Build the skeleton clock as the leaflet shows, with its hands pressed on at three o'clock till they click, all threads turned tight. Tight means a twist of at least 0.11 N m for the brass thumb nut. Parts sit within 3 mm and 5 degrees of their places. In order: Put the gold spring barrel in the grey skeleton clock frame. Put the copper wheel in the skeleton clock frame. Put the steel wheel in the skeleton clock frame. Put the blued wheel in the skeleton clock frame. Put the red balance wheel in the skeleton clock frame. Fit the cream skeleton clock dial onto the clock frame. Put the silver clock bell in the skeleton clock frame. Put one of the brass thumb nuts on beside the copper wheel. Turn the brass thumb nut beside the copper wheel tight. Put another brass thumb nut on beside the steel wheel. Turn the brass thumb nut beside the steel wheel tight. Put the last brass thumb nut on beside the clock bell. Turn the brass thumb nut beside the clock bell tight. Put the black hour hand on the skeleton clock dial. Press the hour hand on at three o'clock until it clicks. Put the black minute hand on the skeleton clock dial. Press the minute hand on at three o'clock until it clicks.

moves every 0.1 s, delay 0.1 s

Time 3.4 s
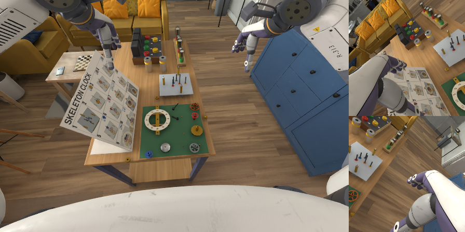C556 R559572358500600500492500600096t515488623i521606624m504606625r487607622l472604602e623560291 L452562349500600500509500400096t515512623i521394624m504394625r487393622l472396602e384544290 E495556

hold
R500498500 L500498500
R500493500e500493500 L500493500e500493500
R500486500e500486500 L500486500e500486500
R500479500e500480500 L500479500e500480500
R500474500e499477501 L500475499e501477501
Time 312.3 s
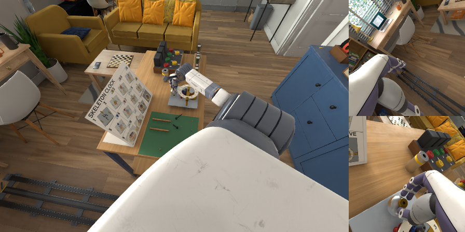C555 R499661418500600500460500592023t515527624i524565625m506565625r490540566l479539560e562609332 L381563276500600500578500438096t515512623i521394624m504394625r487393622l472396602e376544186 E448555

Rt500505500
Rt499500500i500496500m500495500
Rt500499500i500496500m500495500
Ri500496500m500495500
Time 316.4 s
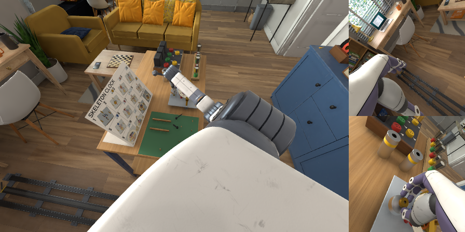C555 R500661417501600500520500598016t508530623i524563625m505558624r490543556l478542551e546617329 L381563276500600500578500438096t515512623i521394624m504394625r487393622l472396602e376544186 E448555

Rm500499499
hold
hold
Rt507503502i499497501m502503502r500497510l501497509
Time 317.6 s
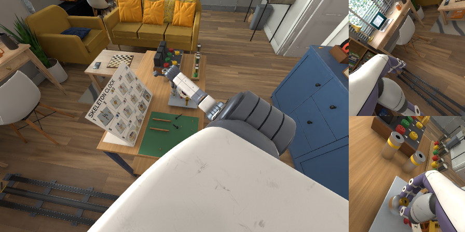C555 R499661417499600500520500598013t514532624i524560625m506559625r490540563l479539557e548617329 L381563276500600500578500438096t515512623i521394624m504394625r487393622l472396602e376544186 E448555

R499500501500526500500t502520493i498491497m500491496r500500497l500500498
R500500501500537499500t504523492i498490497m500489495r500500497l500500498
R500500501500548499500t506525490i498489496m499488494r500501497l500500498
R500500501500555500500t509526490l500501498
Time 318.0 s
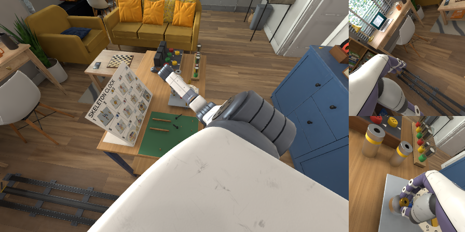C555 R499661417499600500557500582011t509533624i524559625m507560625r490540560l479540554e538618329 L381563276500600500578500438096t515512623i521394624m504394625r487393622l472396602e376544186 E448555

R500500501500557500500i498491496m499487494r500501498l500501498
R500500500500553499500t512525491r500501498
R500499500499545499500t515524492m500487494l500501499
R499499500500531500500t517523492i497491497r499501499
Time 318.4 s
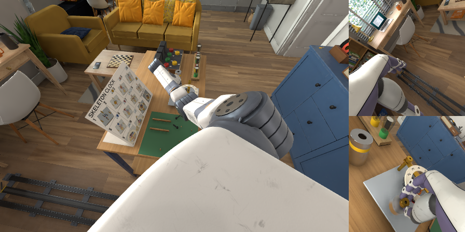C555 R500661417500600500598500521007t504536622i524558625m506559625r490541557l478541552e515610336 L381563276500600500578500438096t515512623i521394624m504394625r487393622l472396602e376544186 E448555

R499499502500515500500t518521492i497489496r499501499l500501499
Rt518520492i497487495r500501499
R499499503500501500500
Rt519519492i497486494
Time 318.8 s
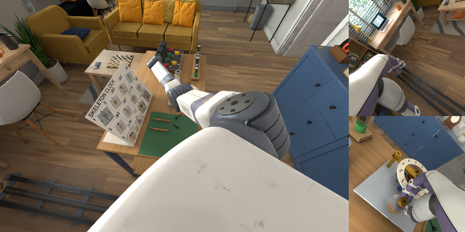C555 R499661417500600500600500501005t506538622i524559625m506556624r490542556l478542551e507602342 L381562276500600500578500438096t515512623i521394624m504394625r487393622l472396602e376544187 E448555

hold
Rt514515495i497488495m499495497
R500499503t505505499i499496499m500499499
R500499500t500499500i500501500m500502500
Rt500497500i500503500m501504500
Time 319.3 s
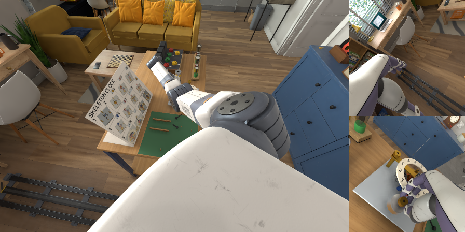C555 R499661416501600500600499500005t506538622i525561625m506555623r490543556l478542551e507602341 L381563276500600500578500438096t515512623i521394624m504394625r487393622l472396602e376544187 E448555

R500498500t500495500i500505500m500505500
R500490499500497501500t505491501i499506500m500509501r500500503l500498504
R500483497500493500500t508491502i499504500m500509502r500499503l500499503
R501485493500487500500t507495502i499501500m500505502r500498507l501498505
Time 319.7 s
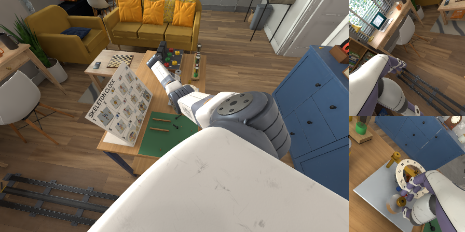C555 R499659416500600500600500503020t509531623i524567625m506563624r490542557l478541553e509604340 L381563276500600500578500438096t515512623i521394624m504394625r487393622l472396602e376544186 E448555

R501492490500482500500r500499504l501499503e524523485
R501497487500480500500t502500500i500499500r500500504e528524484
R501498487500480500500t501500500r500500502l500500502
R501499487500479500500t501500500r500500502
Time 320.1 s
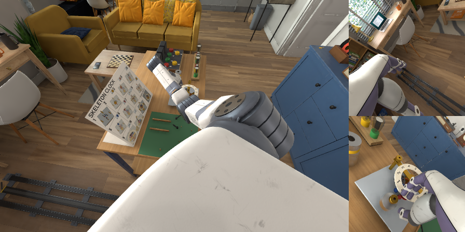C555 R500655412500600500596500527024t514527624i524567625m506567625r490541563l479539556e517613334 L381563276500600500578500438096t515512623i521394624m504394625r487393622l472396602e376544186 E448555

R501499487500479500500r500500502l500500502
R501499487500480500500
R501499487500480500500r500499501l500500502
R502499487500480500500r500499501
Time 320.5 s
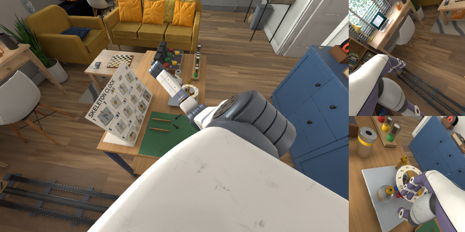C555 R500655407500600501585500553024t515527624i524566625m506567625r490541565l478539559e528620328 L381563276500600500578500438096t515512623i521394624m504394625r487393622l472396602e376544186 E448555

R501500487499479500500
R501500487499479500500l501500500
R501500487500480500500
R501499487500480500500
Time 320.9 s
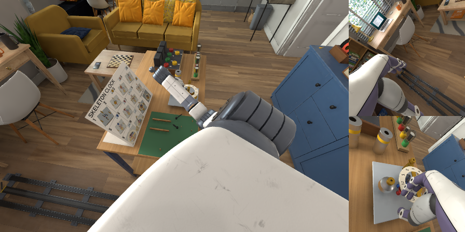C555 R501655401500600500566500575024t515527624i524566625m506567625r490540566l479539560e539623323 L381563276500600500578500438096t515512623i521394624m504394625r487393622l472396602e376544186 E448555

R501499487500480500500
R502500487500480500500e531498492
R502500487500480501500
R501500487500479501500
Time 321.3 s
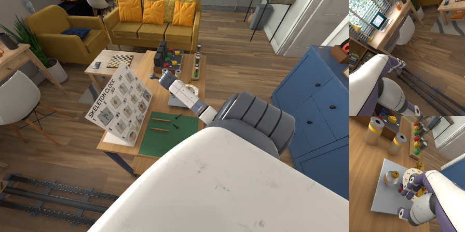C555 R501654396500600500542500591024t515527624i524566625m506567625r490540566l479539560e550623319 L381563276500600500578500438096t515512623i521394624m504394625r487393622l472396602e376544186 E448555

R501499487500479500500
R501500487500480500500
R501500487500480500500
R501500487500480500500
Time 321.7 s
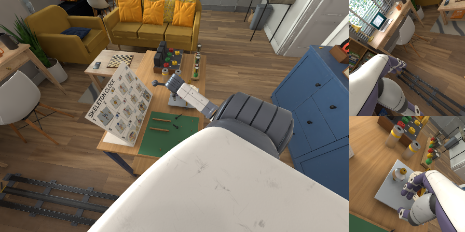C555 R501654390500600500514500599024t515527624i524566625m506567625r490540566l479539560e562621315 L381562276500600500578500438096t515512623i521394624m504394625r487393622l472396602e376544186 E448555

R501500487500479500500
R501500487499479500500
R501500487500480500500
R501501487500480500500e525483498
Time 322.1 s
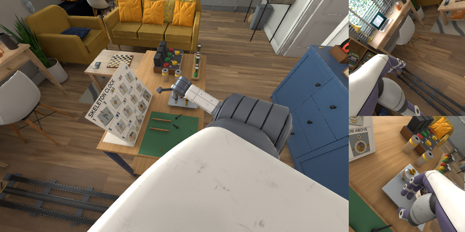C555 R502654385500600500484500599024t515527624i524566625m506567625r490540566l479539560e572617313 L381562276500600500578500438096t515512623i521394624m504394625r487393622l472396602e376544186 E448555

R501501487500480501500e525481500
R502500488499480501500e523480501
R501501487499480500500e521481501
R501501487500479500500
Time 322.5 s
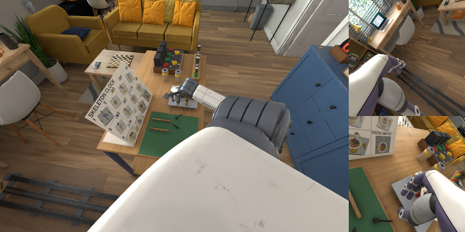C555 R502654380500600500457500590024t515527624i524566625m506567625r490540566l479539560e582610313 L381563276500600500578500438096t515512623i521394624m504394625r487393622l472396602e376544186 E448555

R501501487500480500500
R501501487500480500500
R501502487500480500500
R502502487500479500500
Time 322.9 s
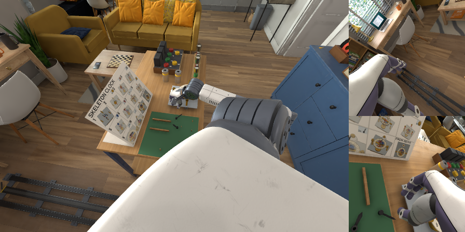C555 R503655374500600500433500575024t515527624i524566625m506567625r490540566l479539560e589601314 L381563276500600500578500438096t515512623i521394624m504394625r487393622l472396602e376544186 E448555

R502502487500479500500
R501503487499480500500
R501503488499480501500
R501503488500480501500
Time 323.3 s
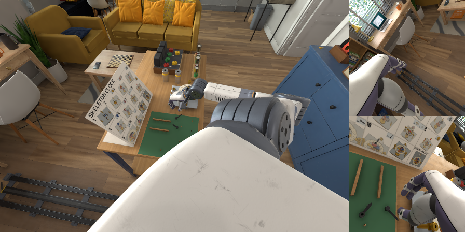C555 R503656369500600500415500553024t515527624i524566625m506567625r490540566l479539560e594591318 L381563276500600500578500438096t515512623i521394624m504394625r487393622l472396602e376544186 E448555

R501504488500480500500
R501505487500479500500
R501505488500479500500
R501505488500479500500
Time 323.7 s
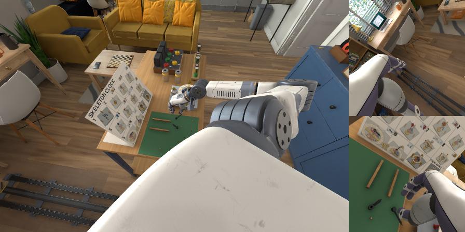C555 R504657364500600500403500526024t515527624i524566625m506566625r490540566l479539560e595581324 L381563276500600500578500438096t515512623i521394624m504394625r487393622l472396602e376544186 E448555

R501505489500481500500
R501504492499487500500
hold
hold
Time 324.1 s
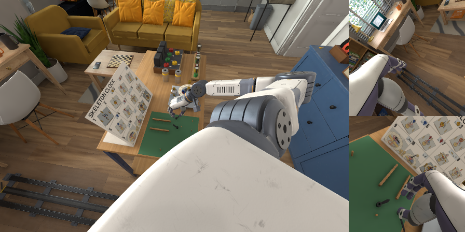C555 R504659360500600500400500504024t515527624i524566625m506567625r490540566l479539560e594577328 L381563276500600500578500438096t515512623i521394624m504394625r487393622l472396602e376544186 E448555

hold
R500503496500492500500
R500506492500484500500
R500508490500480500500
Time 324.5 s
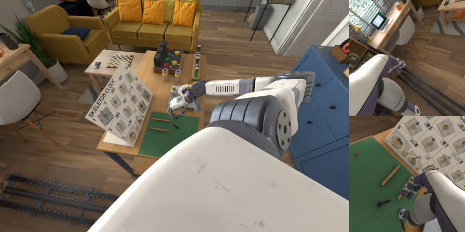C555 R504660359500600500400500497024t515527624i524566625m506567625r490540566l479539560e594577329 L381563276500600500578500438096t515512623i521394624m504394625r487393622l472396602e376544186 E448555

R501509491500480500500
R501510491500479500500
R501510492500479500500
R500511493500480500500
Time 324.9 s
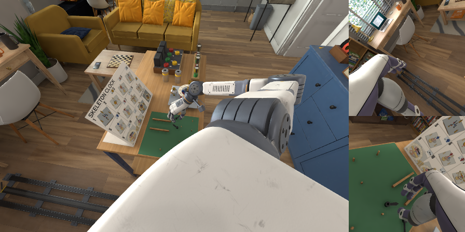C555 R504664356500600500405500469024t515527624i524566625m506567625r490540566l479539560e591580330 L381563276500600500578500438096t515512623i521394624m504394625r487393622l472396602e376544186 E448555

R500512494500480500500
R500512496500480500500
R501513497500479500500
R501513498500479500500
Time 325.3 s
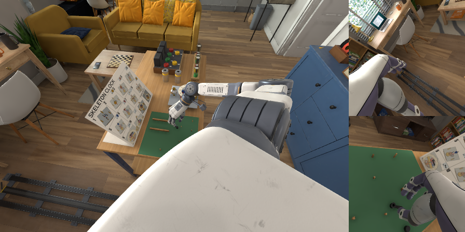C555 R504668354500600500418500443024t515527624i524566625m506567625r490540566l479539560e586586332 L381563276500600500578500438096t515512623i521394624m504394625r487393622l472396602e376544186 E448555

R500512499500481500500
R500507500500488499500
R500503500
hold
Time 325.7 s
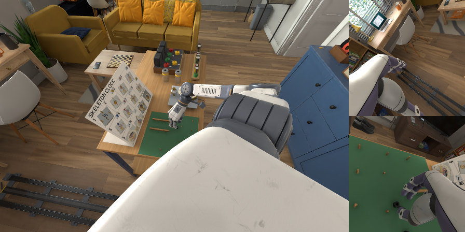C555 R504672353500600500432500426024t515527624i524566625m506567625r490540566l479539560e580592333 L381563276500600500578500438096t515512623i521394624m504394625r487393622l472396602e376544186 E448555

hold
hold
R500507500
R501514500
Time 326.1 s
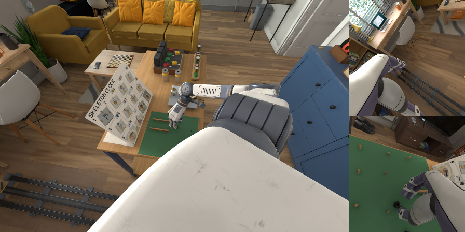C555 R504673353500600500432500426024t515527624i524566625m506567625r490540566l479539560e580592333 L381563276500600500578500438096t515512623i521394624m504394625r487393622l472396602e376544186 E448555

R501517499
R500515499
R500512500
R500508500
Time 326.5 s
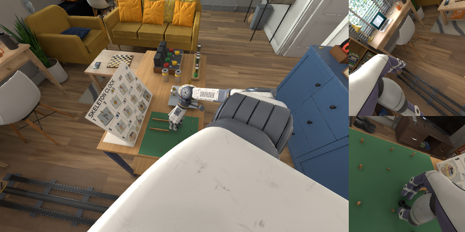C555 R505679353501600500432500427024t515527624i524566625m506567625r490540566l479539560e578596332 L381563276500600500578500438096t515512623i521394624m504394625r487393622l472396602e376544186 E448555

R500504500
hold
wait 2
Rt500504500i500495500m500495500
hold
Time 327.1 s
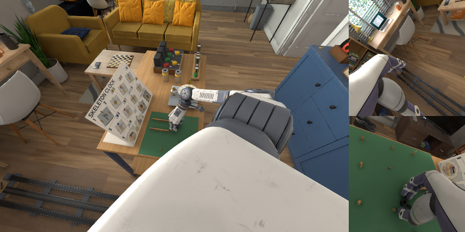C555 R505680353501600500432500427024t515527624i524566625m506566625r490540566l479539560e577597332 L381563276500600500578500438096t515512623i521394624m504394625r487393622l472396602e376544186 E448555

Rt500505500i500495500m500495500
Rt500505500i500495500m500495500
Rt500505500i500495500m500495500
Rt500506500i500494500m500495500
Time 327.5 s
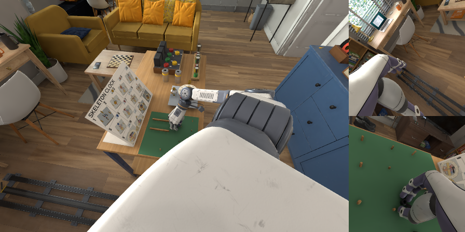C555 R505680353501600500432500427014t515530625i524560626m506559626r490540566l479539560e577597332 L381563276500600500578500438096t515512623i521394624m504394625r487393622l472396602e376544186 E448555

Rt500507500i500494500m500495500
Rt500508499i500494500m500495500
Rt500506498i499497499m500499499
Rt500510497m500498498r500500499l500500499
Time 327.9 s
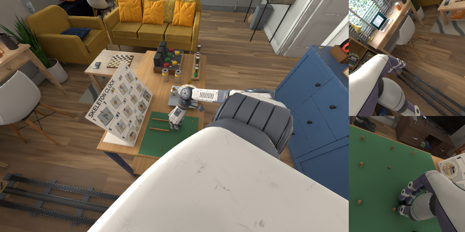C555 R505680353501600500432501427007t515532626i525554626m506554626r490540566l479539560e577597332 L381563276500600500578500438096t515512623i521394624m504394625r487393622l472396602e376544186 E448555

Rt501512496i499497498m500497498r500500497l500500497
hold
Rr500500497l501500497
R500499499i499496499r500500497
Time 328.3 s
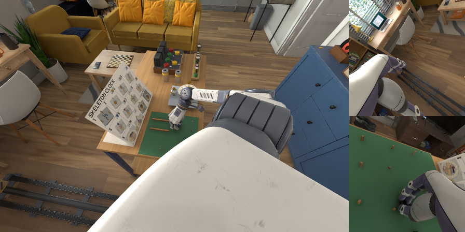C555 R505680353501600500432501427006t515534625i524554625m506555625r491540563l479539557e577597332 L381563276500600500578500438096t515512623i521394624m504394625r487393622l472396602e376544186 E448555

R500497499t501510498l500500498
R500493500t501509498m499496498r500500497l500500498
R500490501
R500487500i498495498m500495498r499501498l500501498
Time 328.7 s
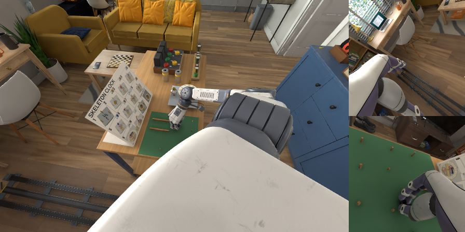C555 R505678353501600500432500427006t515535625i524555626m506555626r491540560l479539554e578596332 L381563276500600500578500438096t515512623i521394624m504394625r487393622l472396602e376544186 E448555

R500485499
R500484500t501507498m500496498l500501499
R499487500i499496498r500502500
Rt501507498l500500501
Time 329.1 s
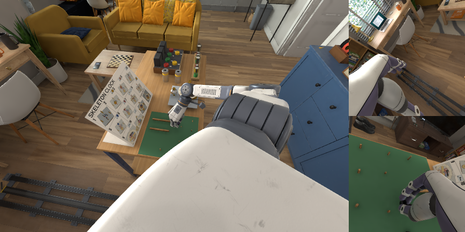C555 R505672353500600500432500427006t515534625i524554626m506555625r490541558l478541553e580593333 L381563276500600500578500438096t515512623i521394624m504394625r487393622l472396602e376544186 E448555

Ri500497499m500497499r500501501
hold
hold
R502484503500507500500
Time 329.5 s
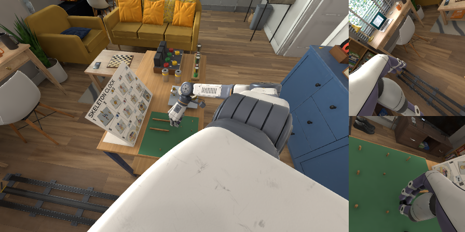C555 R504671353501600500432500427006t515534625i524555626m506555626r490542559l478541554e580592333 L381563276500600500578500438096t515512623i521394624m504394625r487393622l472396602e376544186 E448555

R503469507500514500500
R505461515500519500500i499496499m499496498e520460505
R507464521500520501500
R509470530500520501500t501508498
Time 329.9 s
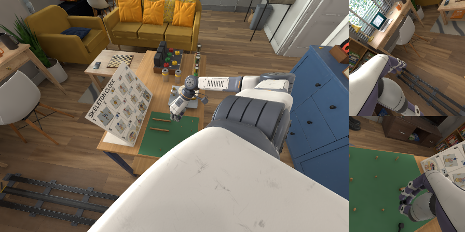C555 R506660357501600500419500441006t515534625i524554626m506555626r490542559l478541554e586582335 L381563276500600500578500438096t515512623i521394624m504394625r487393622l472396602e376544186 E448555

R510477536500520500500i498496498m500496498r500500499
R512484541500521500500i498495498l501500499
R513490543500521500500t501507498i499496498
R514495543500520500500i499496499e499498502
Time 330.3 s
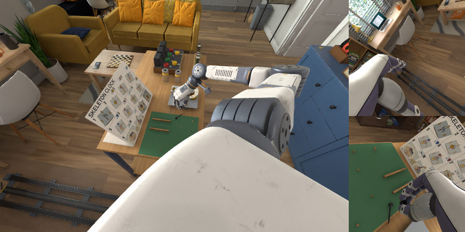C555 R510651372500600500406500467006t515534625i524554625m506555625r490542559l479541553e590575334 L381563276500600500578500438096t515512623i521394624m504394625r487393622l472396602e376544186 E448555

R513497543500520500500l500500501
R513499544500520499500r500500501
R513501543500520499500
R513501544500520500500
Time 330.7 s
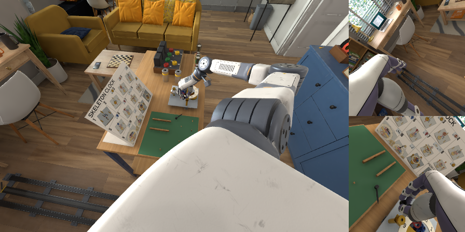C555 R516650389500600499400500495006t515534625i524554626m506555625r490542559l478541554e589575335 L381562276500600500578500438096t515512623i521394624m504394625r487393622l472396602e376544186 E448555

R513502544501521500500t501508498e491499509
R513503542501520500500r500500499l500500499
R512504539501518499500t501509498i499495498
R509508529500514500500r500501498
